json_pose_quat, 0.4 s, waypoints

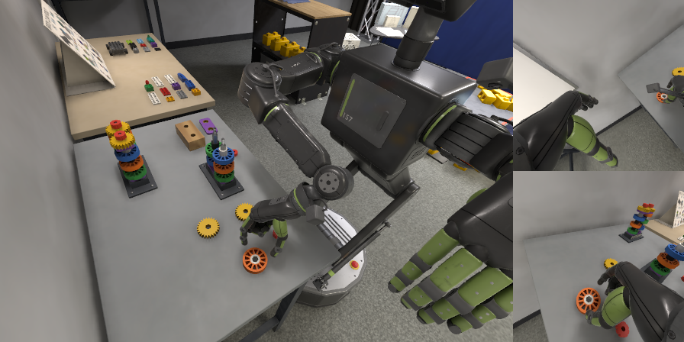R 493 111 57, 32 24 -92, 59 -81 0, 36, tips 15 12 124, 15 82 126, 7 44 74, -9 40 66, -21 38 59. L 417 327 310, 0 0 -100, -100 0 0, 96, tips 15 12 123, 21 -106 124, 4 -106 125, -13 -107 122, -28 -104 102. Base. Camera 669 310 565, -42 -57 -71, -84 53 7
{"right": {"position": [0.493, 0.111, 0.057], "rotation": [0.065, -0.931, -0.303, -0.194], "gripper": 0.036, "thumb": [0.015, 0.012, 0.124], "index": [0.015, 0.082, 0.126], "middle": [0.007, 0.044, 0.074], "ring": [-0.009, 0.040, 0.066], "little": [-0.021, 0.038, 0.059]}, "left": {"position": [0.417, 0.327, 0.310], "rotation": [0.002, 0.707, -0.707, 0.000], "gripper": 0.096, "thumb": [0.015, 0.012, 0.123], "index": [0.021, -0.106, 0.124], "middle": [0.004, -0.106, 0.125], "ring": [-0.013, -0.107, 0.122], "little": [-0.028, -0.104, 0.102]}, "base": [0.000, 0.000, 0.000]}

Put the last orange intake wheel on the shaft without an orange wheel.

{"right": {"position": [0.493, 0.111, 0.053], "rotation": [0.066, -0.930, -0.303, -0.196], "index": [0.015, 0.082, 0.125], "middle": [0.007, 0.043, 0.073], "ring": [-0.010, 0.040, 0.066]}, "left": {"position": [0.417, 0.326, 0.309]}}
